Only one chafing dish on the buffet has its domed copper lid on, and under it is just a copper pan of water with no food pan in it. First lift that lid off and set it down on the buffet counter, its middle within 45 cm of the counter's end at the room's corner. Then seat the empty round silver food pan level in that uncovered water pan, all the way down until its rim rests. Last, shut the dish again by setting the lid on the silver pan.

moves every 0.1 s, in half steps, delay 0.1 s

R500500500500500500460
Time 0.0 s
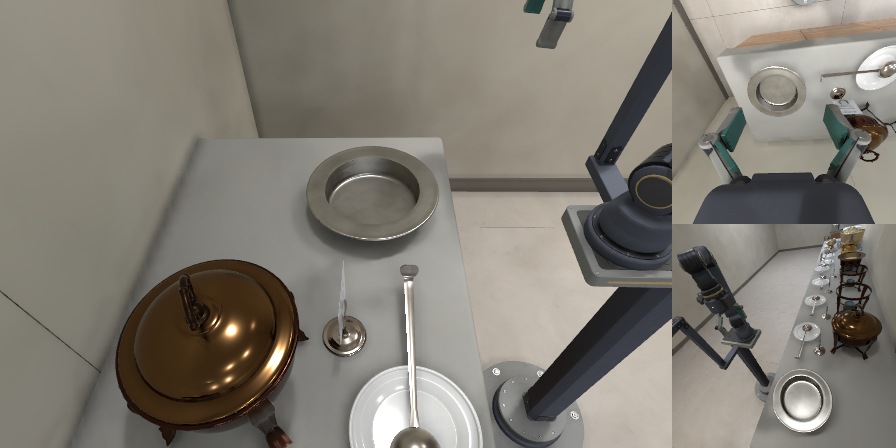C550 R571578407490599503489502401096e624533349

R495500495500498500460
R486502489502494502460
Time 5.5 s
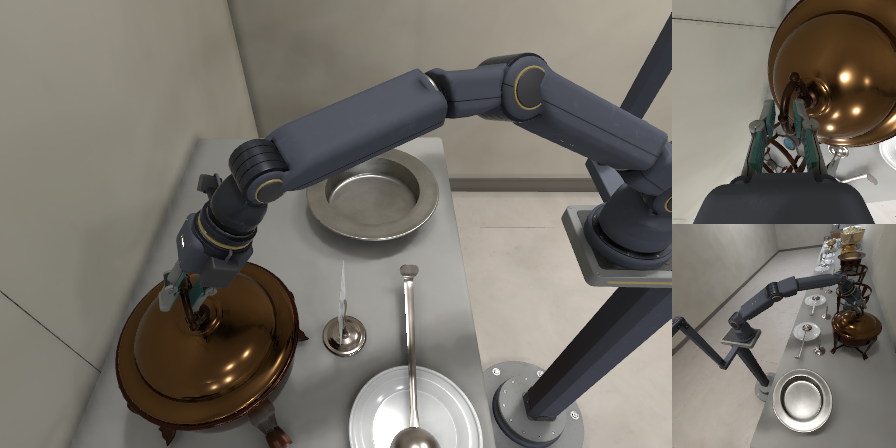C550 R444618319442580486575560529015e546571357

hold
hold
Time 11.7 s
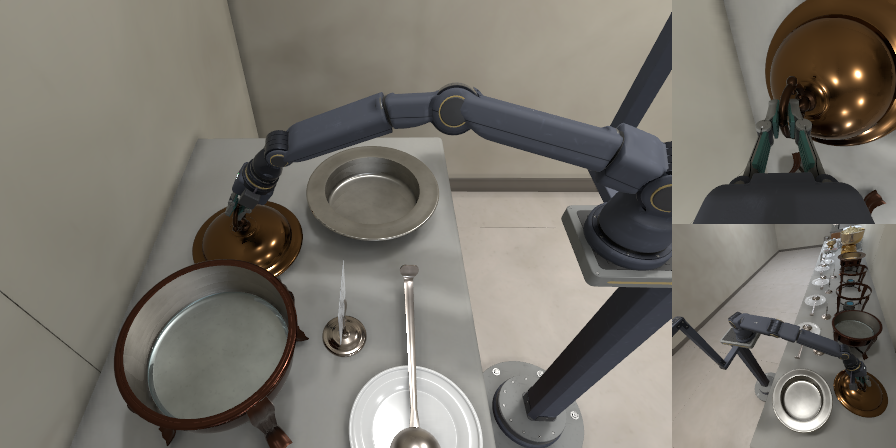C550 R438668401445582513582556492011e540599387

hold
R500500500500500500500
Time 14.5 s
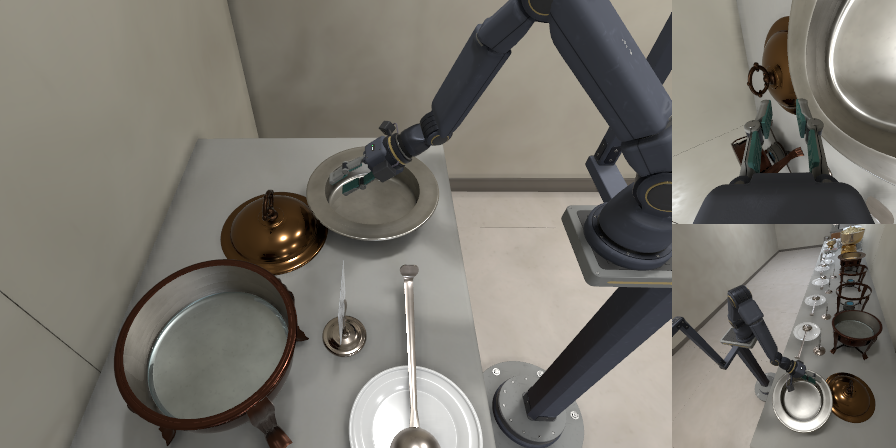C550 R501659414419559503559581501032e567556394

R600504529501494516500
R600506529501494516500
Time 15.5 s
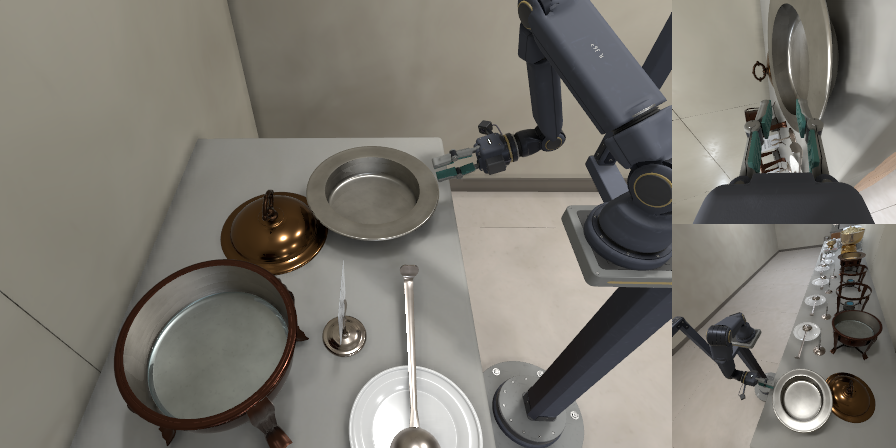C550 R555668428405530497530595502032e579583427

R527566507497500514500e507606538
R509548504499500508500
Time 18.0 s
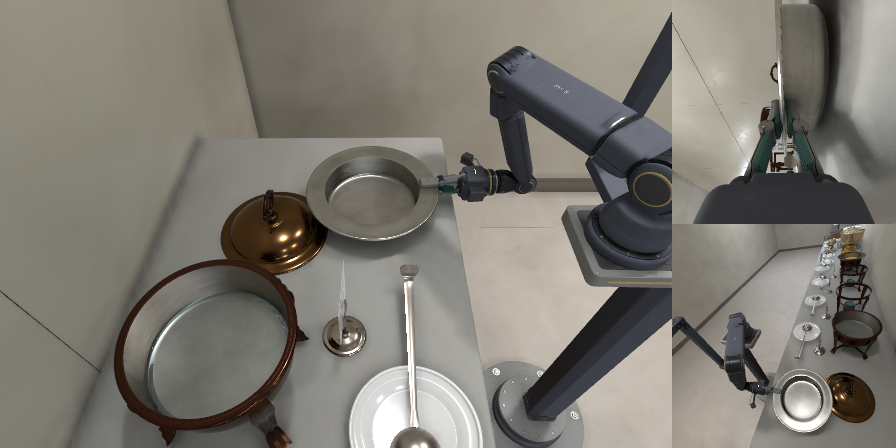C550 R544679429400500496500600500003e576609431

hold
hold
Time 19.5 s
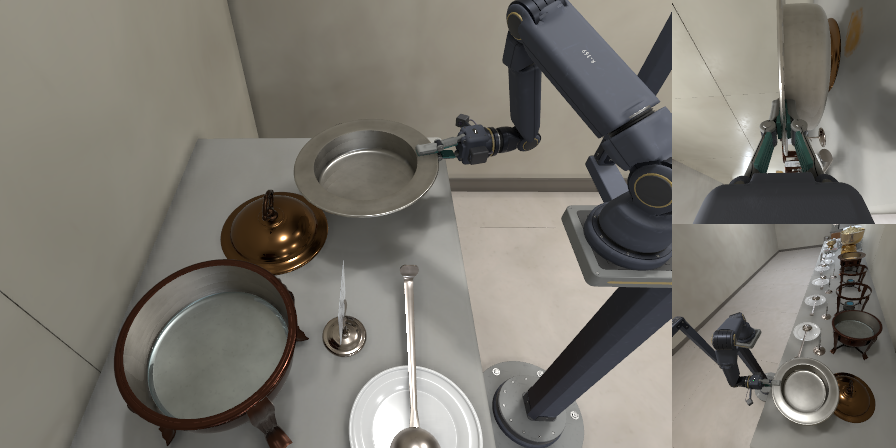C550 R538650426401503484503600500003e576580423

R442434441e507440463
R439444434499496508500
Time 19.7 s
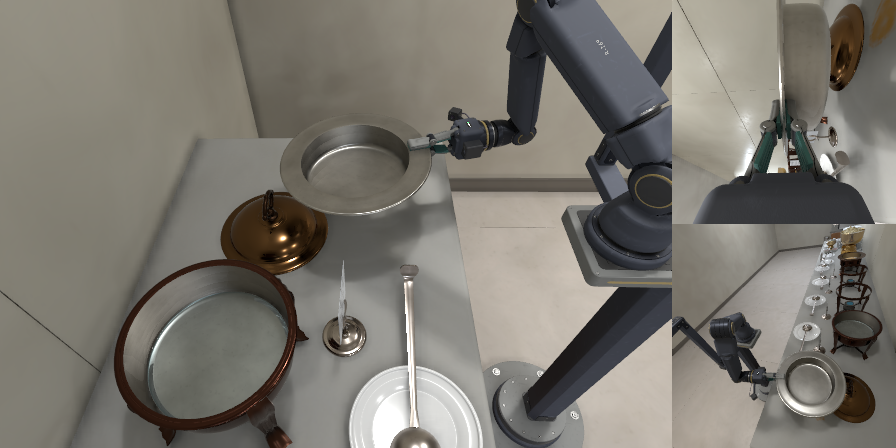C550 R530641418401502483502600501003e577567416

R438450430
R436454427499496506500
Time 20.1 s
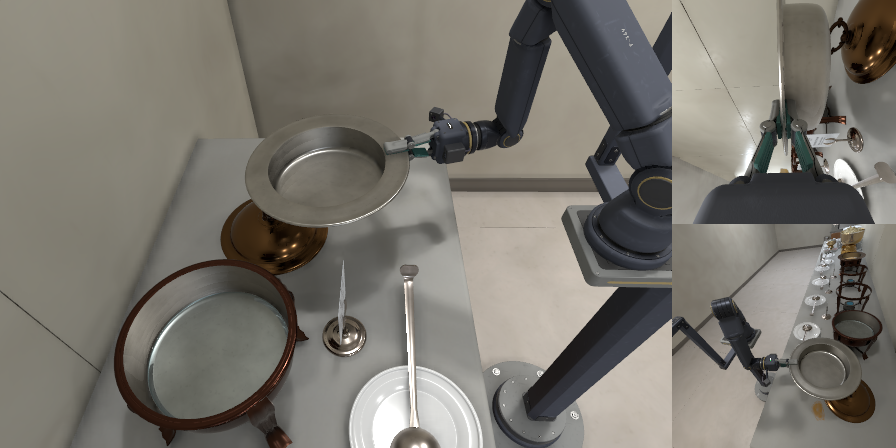C550 R518633404402502482502600500003e575559406

R442464418
R443468414499500508500
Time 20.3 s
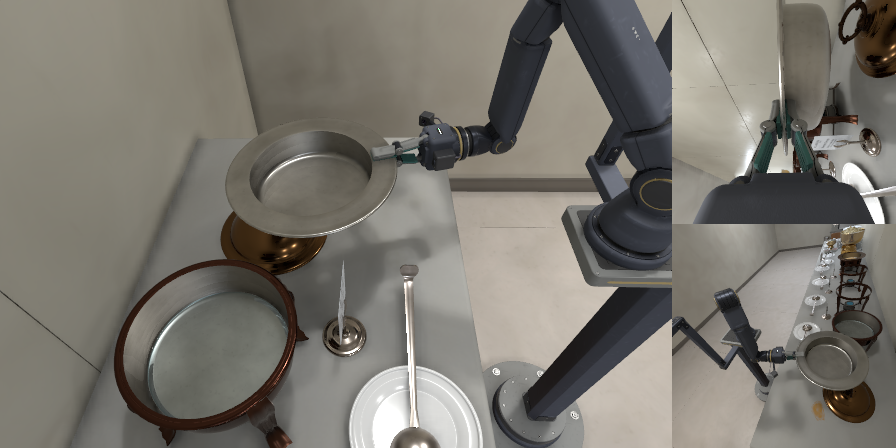C550 R510628393402502482502600500003e573553396

R445472413499502506500
R448476409499504506500
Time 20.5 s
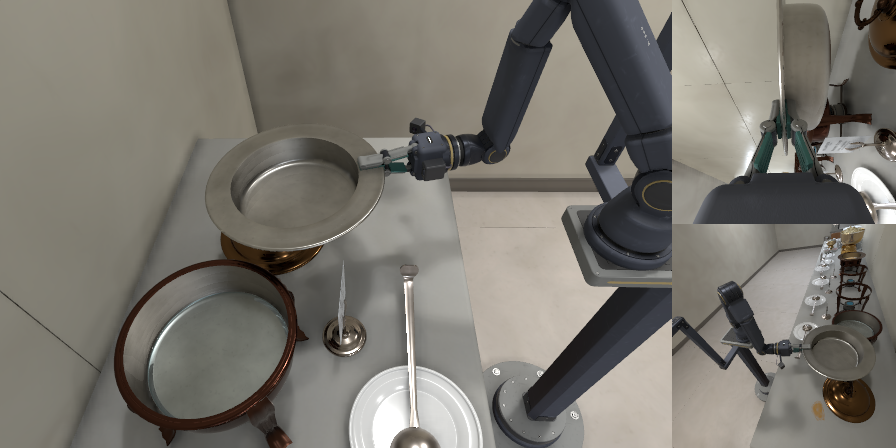C550 R504625384401502484502600500003e571550389

R450480407501504508500
R453482404501504508500
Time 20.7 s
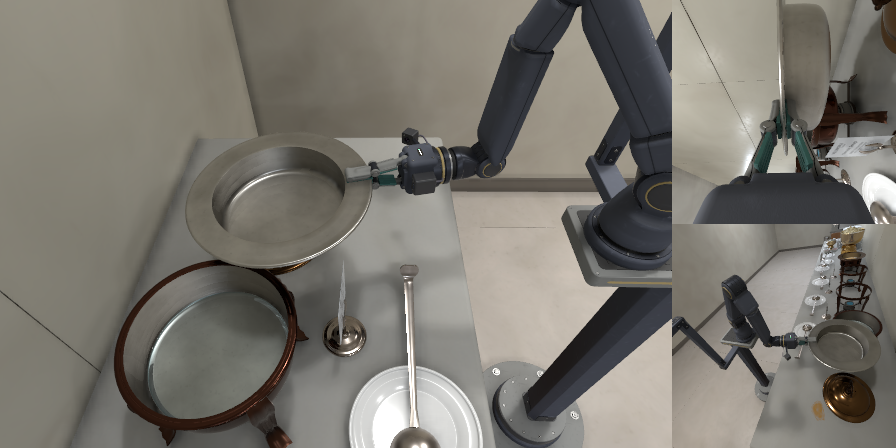C550 R499623373401501487501600500003e569549383

R453486404499504506500
R455490402499506506500e464514441
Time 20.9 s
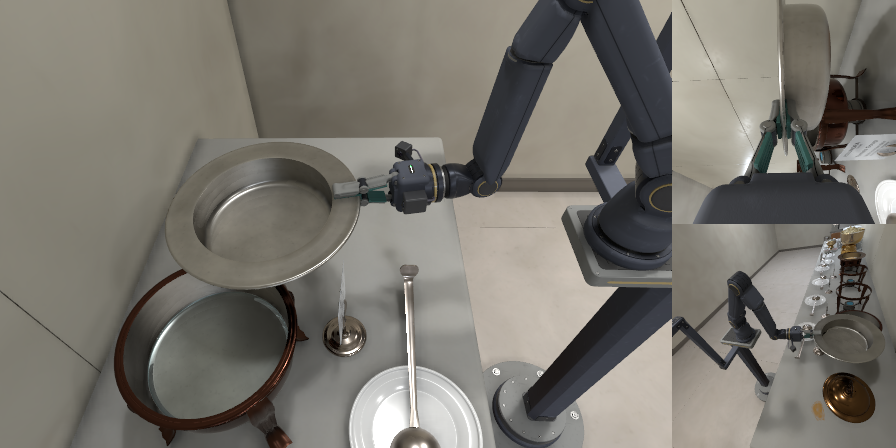C550 R494622363400501490501600500003e567549377

R459496401499506508500e460520432
R462498399499506508500
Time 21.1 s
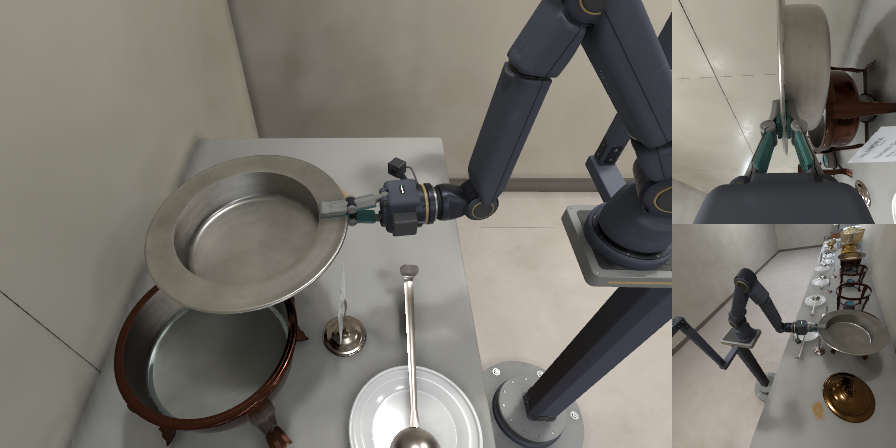C550 R489622352400500494500600500003e564550369

R462502399499508506500
R465504400501510506500
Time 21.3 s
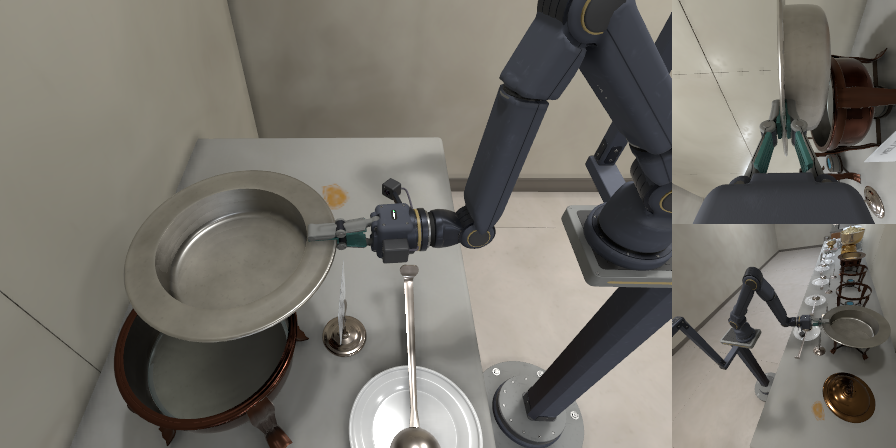C550 R486622344400500497500600500003e562551365

R468504407501508506500
R471504415499508506500
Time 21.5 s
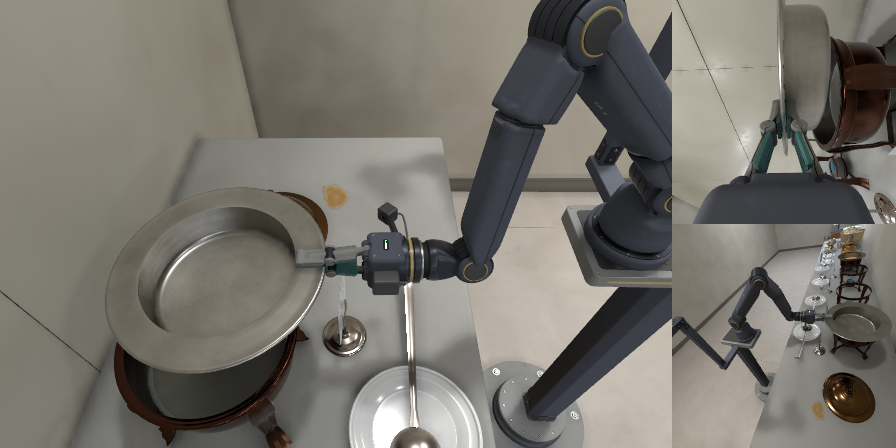C550 R483623333400500503500600500003e559554359

R474502430499506506500
R481502446501504506500
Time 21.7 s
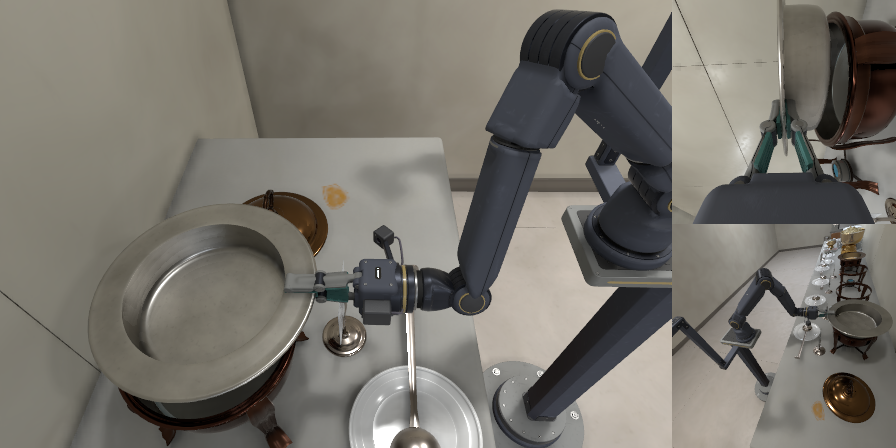C550 R479624322400500507500600500003e555559351

R488500465501502506500
R491498482501502506500
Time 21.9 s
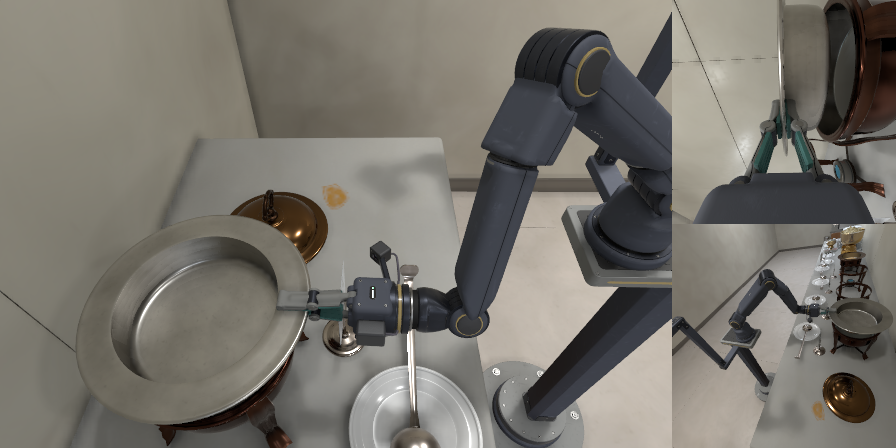C550 R478624318400500508500600500003e554561348

R495498495
hold
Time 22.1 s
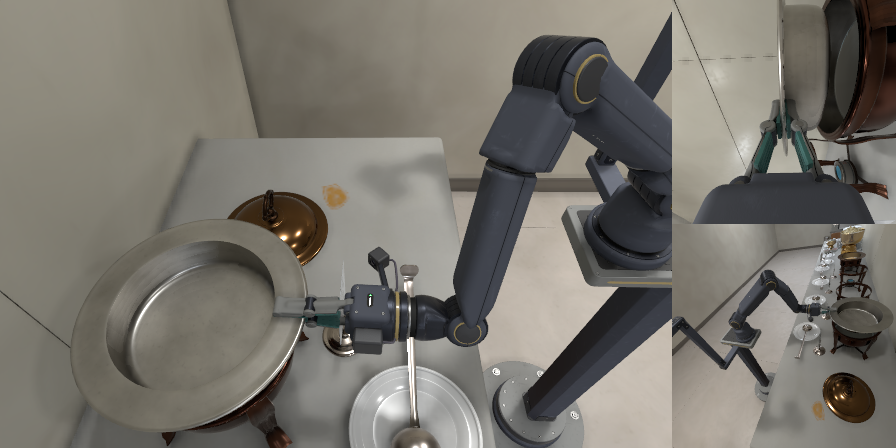C550 R477624317400500509500600500003e553561348

R500496500501500508500
hold
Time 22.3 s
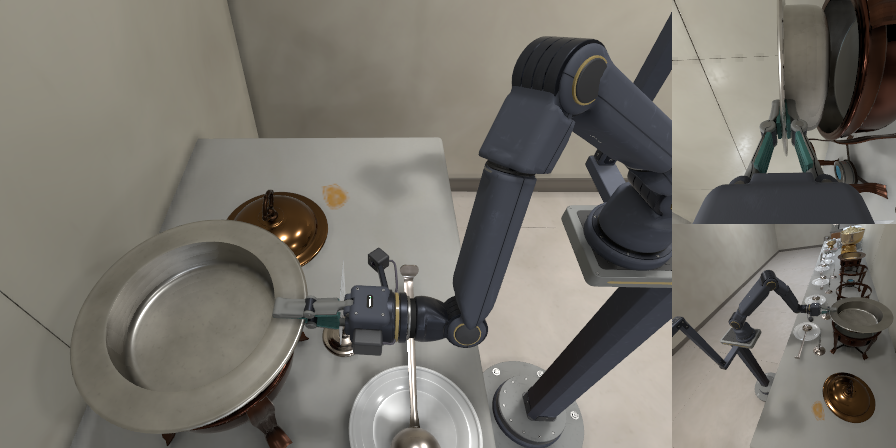C550 R477624317400499509499600500003e553562348

R500496500501500508500
hold
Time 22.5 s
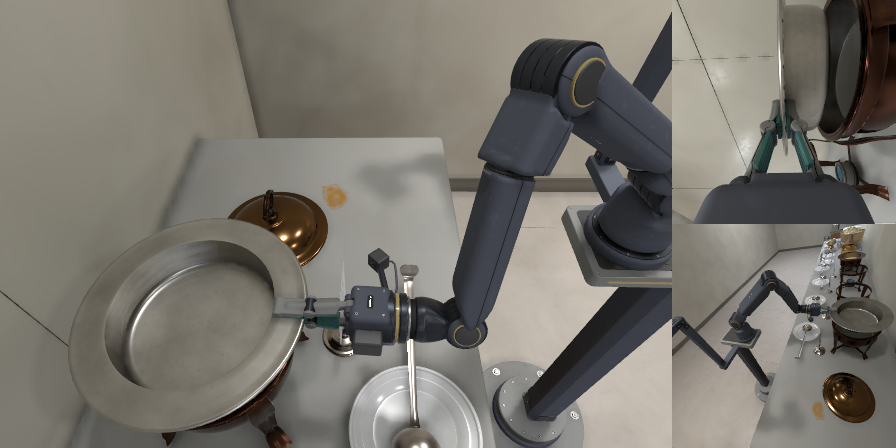C550 R477624317400498509498600500003e553562347

hold
R498508500
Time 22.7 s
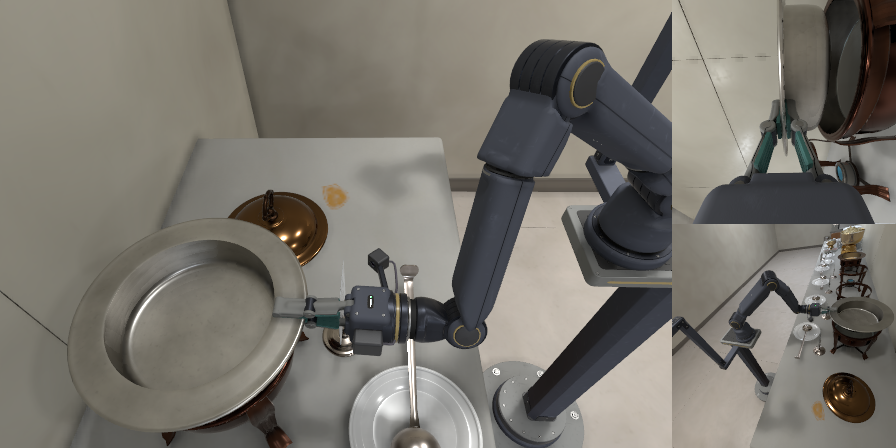C550 R477624317400498509498600500003e553562347

R498518502501500504500
R498528502
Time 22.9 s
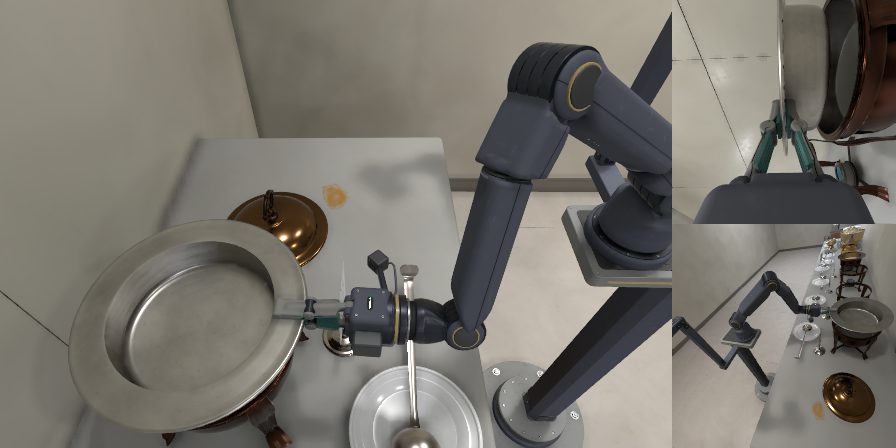C550 R477626317400498509498600500003e552564347

R498530502502500502500
R500534500
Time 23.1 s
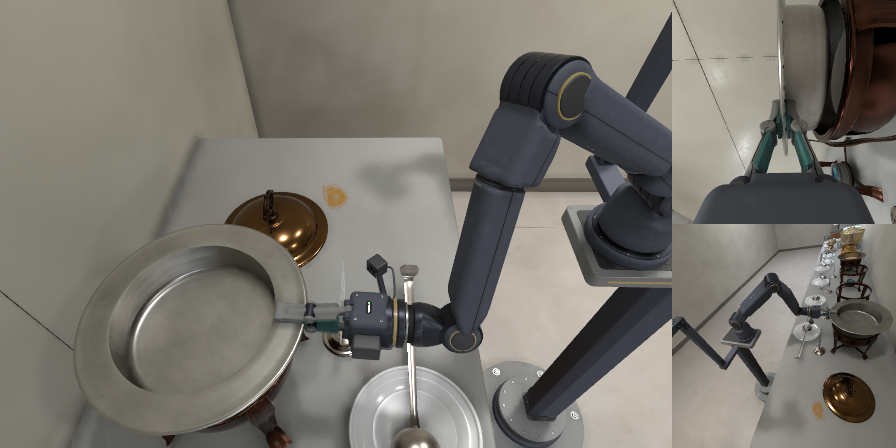C550 R477630317400499508499600501003e550566346

R500532500500500502500
R500528500500500502500
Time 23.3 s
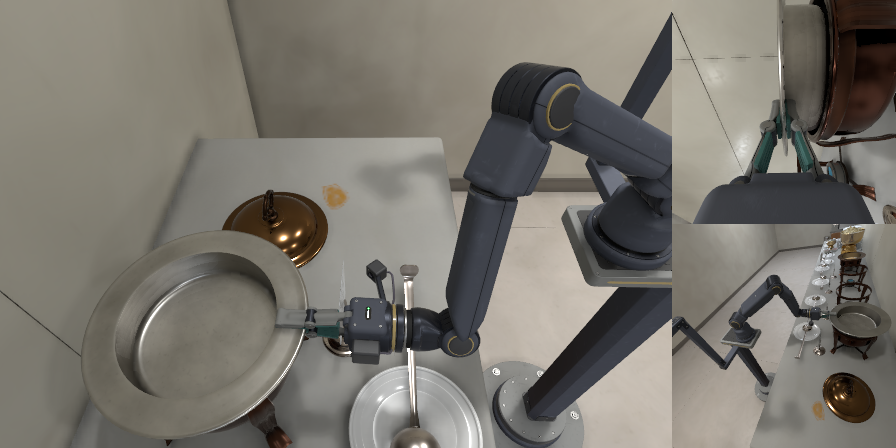C550 R477634317400500508500600501003e548569346

R498522500500500502500
R498516500500500502500
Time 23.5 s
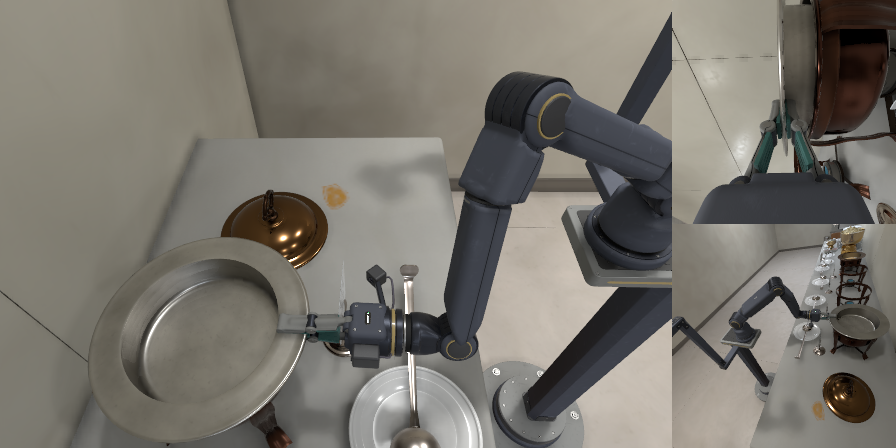C550 R477637317400501508501600500003e547571346

R500512500500500498510
R500506502500500498507
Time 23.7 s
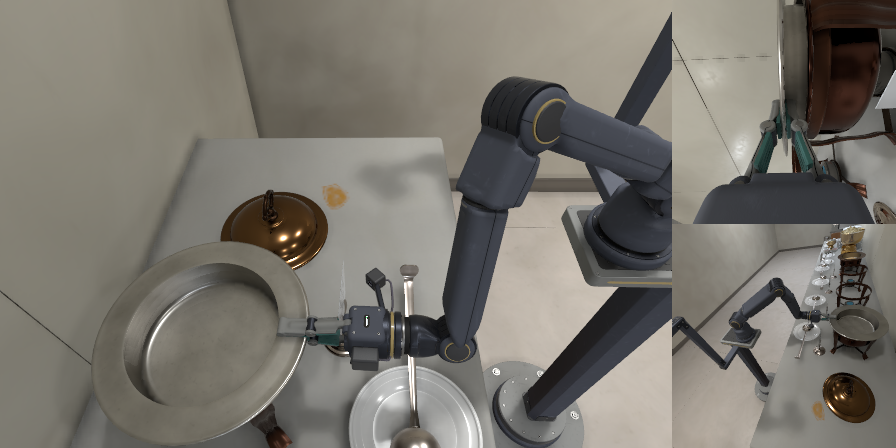C550 R477639317400504508504600500003e547571346

hold
hold
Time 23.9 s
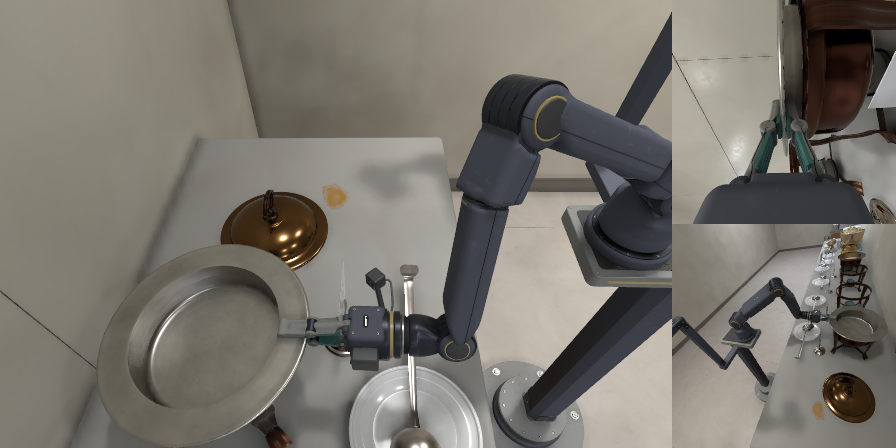C550 R476639317400505508505600500006e547571346

hold
hold
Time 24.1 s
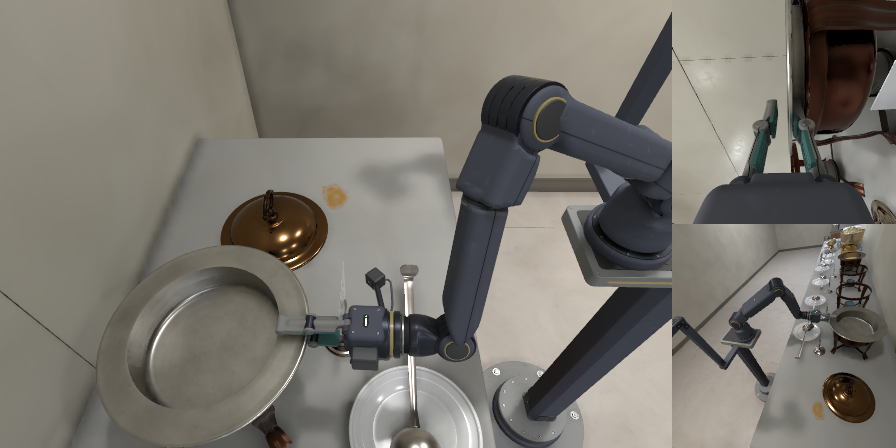C550 R476639317400503508503600500016e547571346

R502500500
R511500498
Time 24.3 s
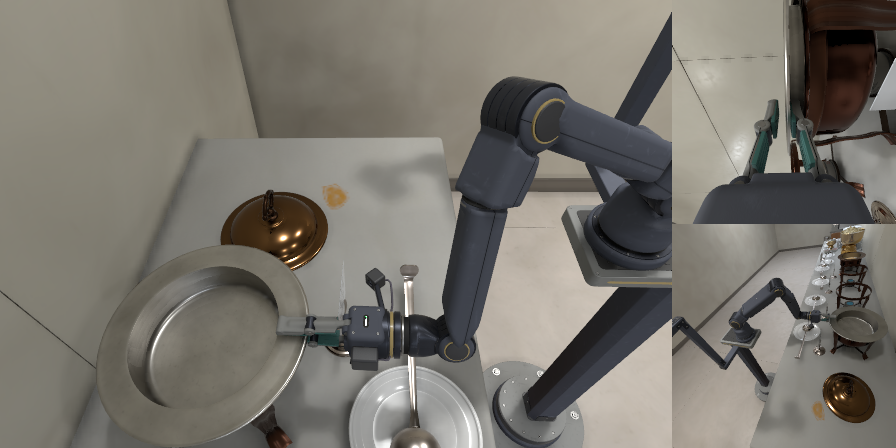C550 R477639318400503508503600500014e547571346

R519498497
R525498496
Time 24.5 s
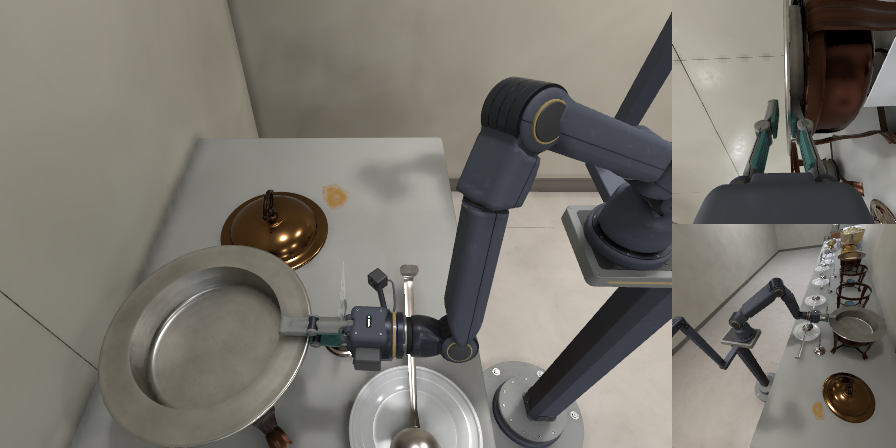C550 R478639317400503508503600500014e547571345

R527500499
R523506498
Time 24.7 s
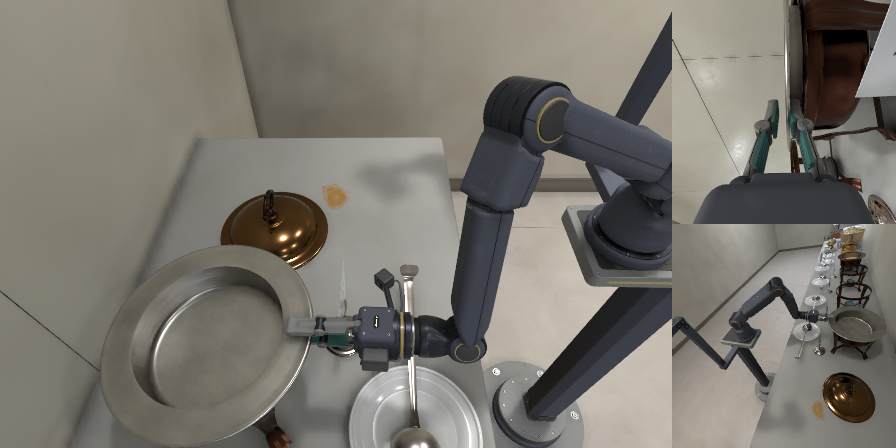C550 R481639317400503508503600500014e547571345

R519512497
R513518498
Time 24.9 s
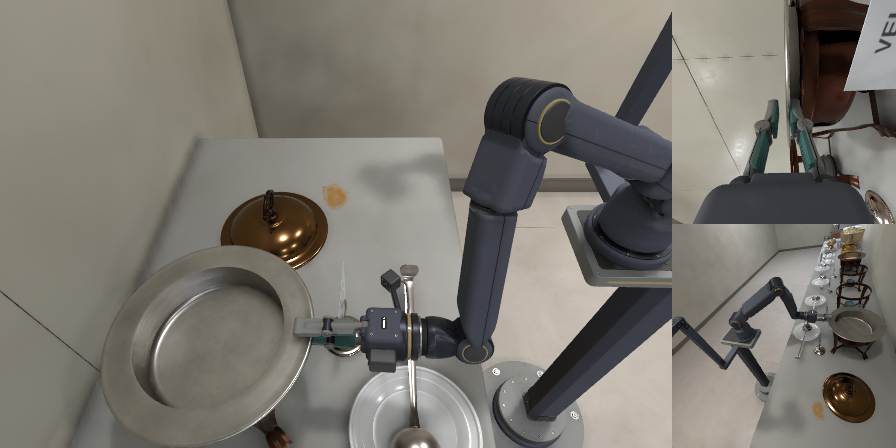C550 R483640317400503508503600500014e547571344

R508518499
R506516499
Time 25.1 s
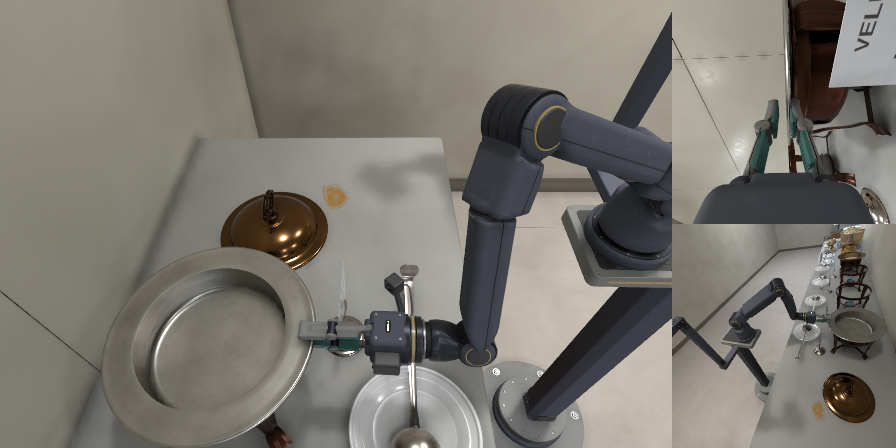C550 R484642317400503508503600500014e546573343

R504512499
R502506500
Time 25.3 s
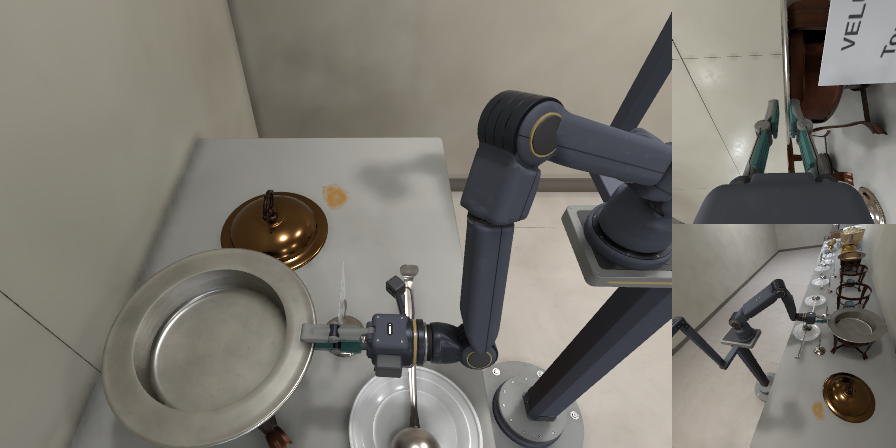C550 R485644317400502508502600500013e546574343

hold
hold
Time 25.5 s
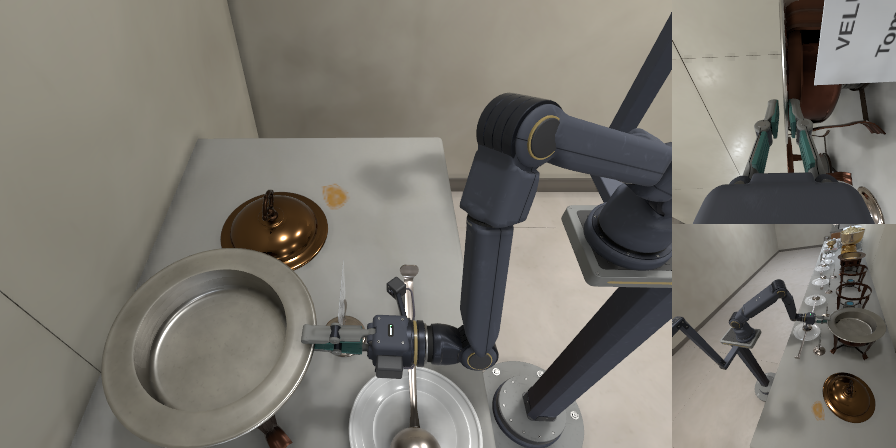C550 R485644317400502508502600500013e546574343

R512500500500500500519
R529498499500500500533
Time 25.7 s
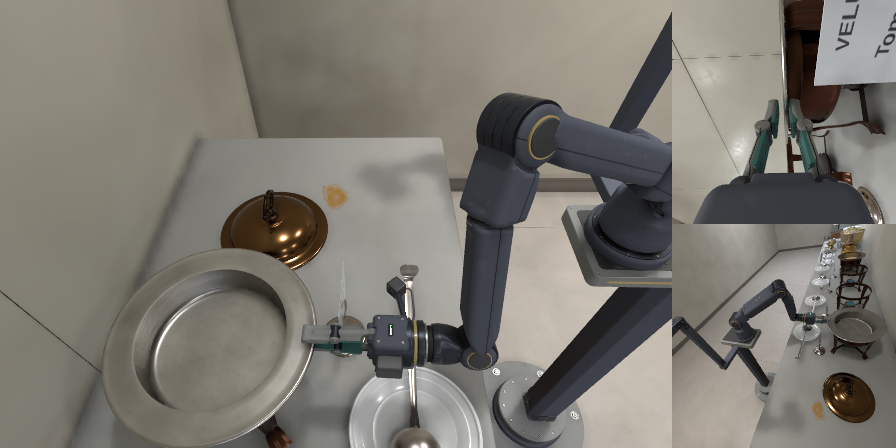C550 R486644317400502508502600500013e546574343

R546488504500498498500
R548474515501496492500
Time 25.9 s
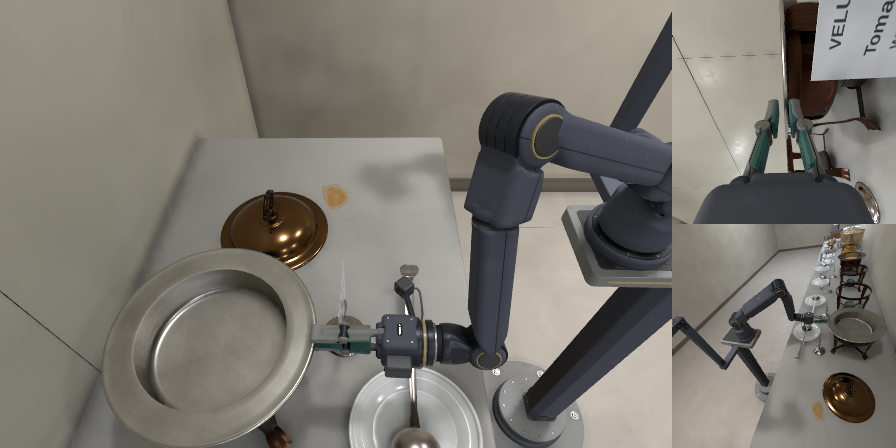C550 R491643317400503507503600500013e547572343

R520452536503494486500
R484432556502490480500
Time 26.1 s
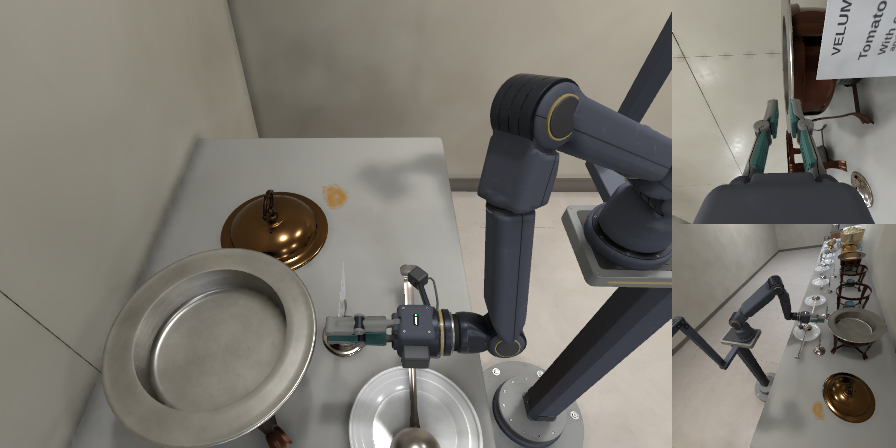C550 R494638320400508505508600501021e551564347

R469428570502490476500
R468434575503490474500
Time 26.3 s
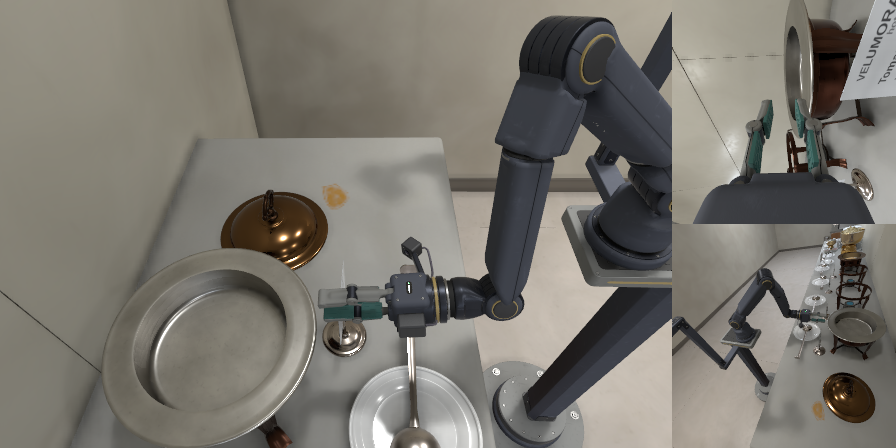C550 R490630328401517501517599503038e560553356

R467442581503492474500
R468450588503492474500
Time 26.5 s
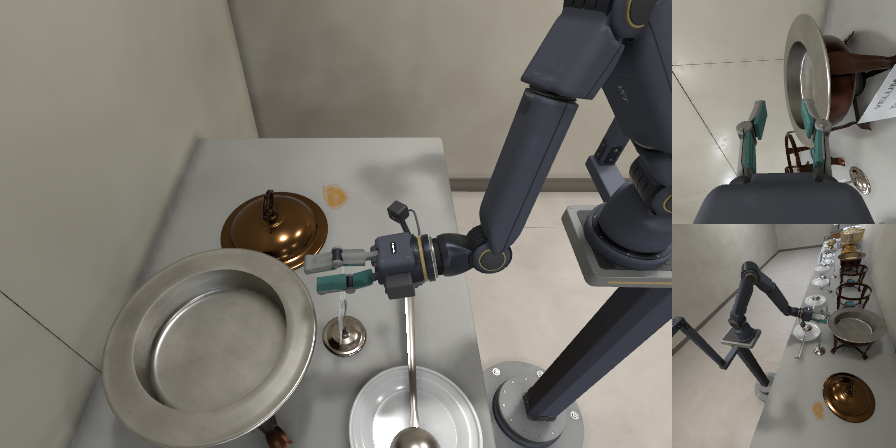C550 R486623337404527498526596504046e571544363

R471464594503494472500
R472478599501498470500
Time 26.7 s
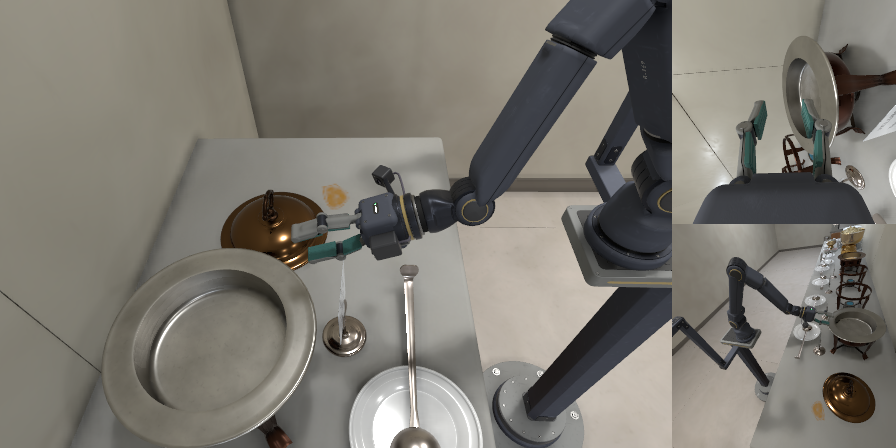C550 R483619347407536496536593506046e579540367

R473494601501500470500
R477510604501502472500
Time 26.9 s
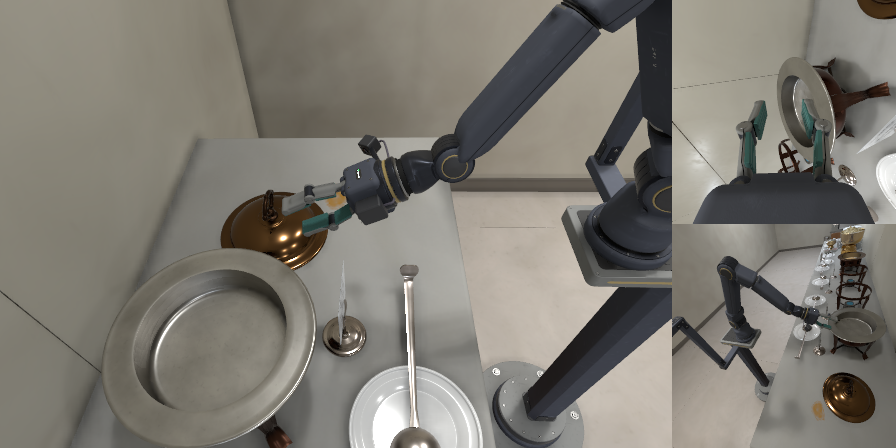C550 R480617358412547496546588507046e582539371

R481526602501506474500
R482538600502508476500
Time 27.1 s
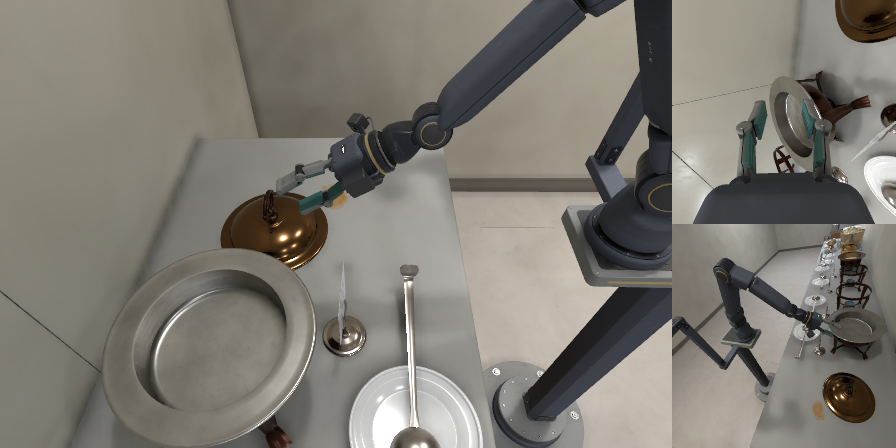C550 R478620370417555498555583506046e582540375

R484548597502508478500
R485556593502508480500
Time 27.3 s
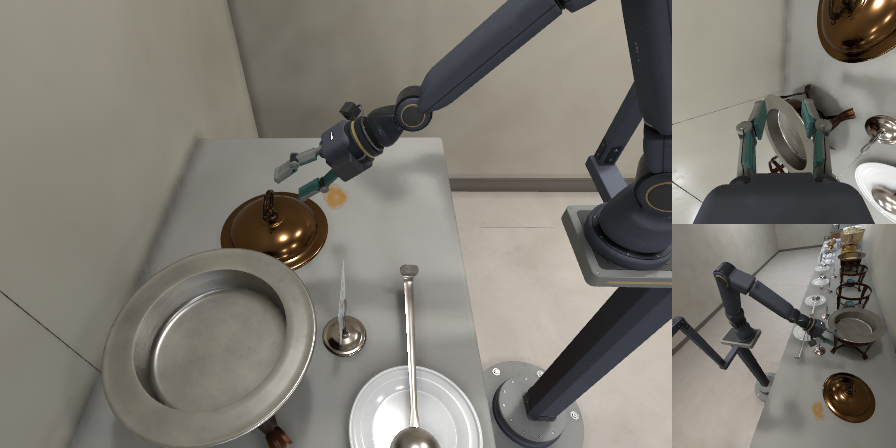C550 R476625381422562501562578505046e578543380

R482562586501510482500
R477566581503512482500
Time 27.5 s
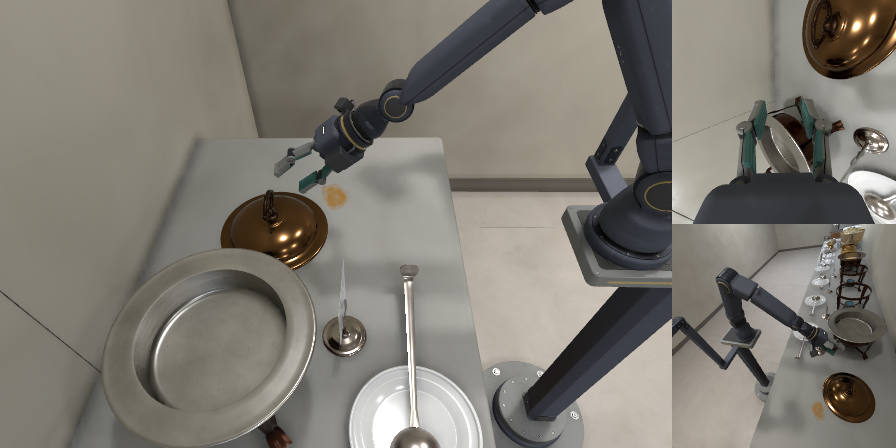C550 R474632390427568504568573503046e574547384

R471572572504516480500
R464576563504518480500
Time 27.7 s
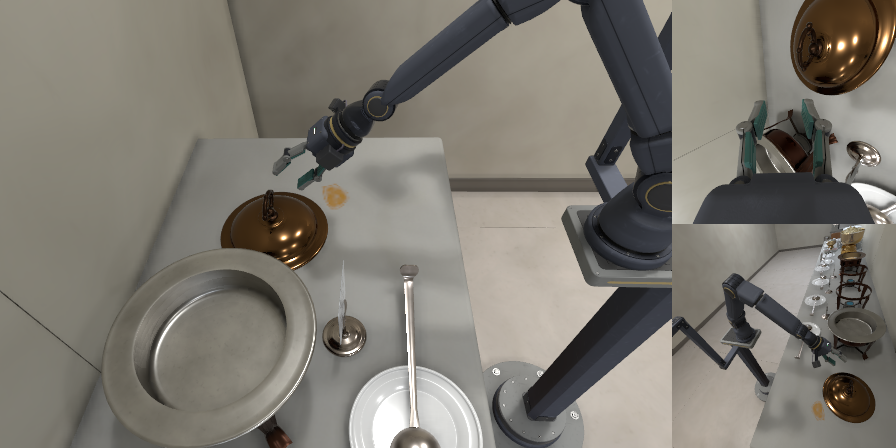C550 R471640399432573509573568500046e567552384

R463568546503516484500
R466558528503514486500
